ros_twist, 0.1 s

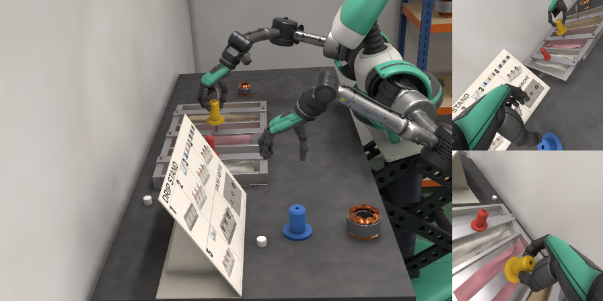R 605 -30 148, 2 0 -100, 95 31 2, 27, tips 15 27 124, 24 69 125, 7 69 125, -10 43 56, -22 41 51. L 419 432 198, 0 0 -100, -90 44 -1, 71, tips 15 -4 125, 21 -90 126, 4 -90 126, -13 -90 122, -27 -92 108. Base. Camera 539 1632 845, 2 -89 -46, -100 1 -7

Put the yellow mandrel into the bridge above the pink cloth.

right_twist: {linear: {x: 0.002, y: 0.000, z: -0.025}, angular: {x: 0.00, y: 0.00, z: 0.00}}
right_gripper: {position: 0.012}
right_thumb: {thumb_x: 0.000, thumb_y: 0.000, thumb_z: 0.000}
right_index: {index_x: 0.000, index_y: 0.000, index_z: 0.000}
right_middle: {middle_x: 0.000, middle_y: 0.000, middle_z: 0.000}
right_ring: {ring_x: 0.000, ring_y: 0.000, ring_z: 0.000}
right_little: {little_x: 0.000, little_y: 0.000, little_z: 0.000}
left_twist: {linear: {x: 0.000, y: 0.000, z: 0.000}, angular: {x: 0.00, y: 0.00, z: 0.00}}
left_gripper: {position: 0.070}
left_thumb: {thumb_x: 0.000, thumb_y: 0.000, thumb_z: 0.000}
left_index: {index_x: 0.000, index_y: 0.000, index_z: 0.000}
left_middle: {middle_x: 0.000, middle_y: 0.000, middle_z: 0.000}
left_ring: {ring_x: 0.000, ring_y: 0.000, ring_z: 0.000}
left_little: {little_x: 0.000, little_y: 0.000, little_z: 0.000}
cmd_vel: {linear: {x: 0.000, y: 0.000}, angular: {z: 0.00}}
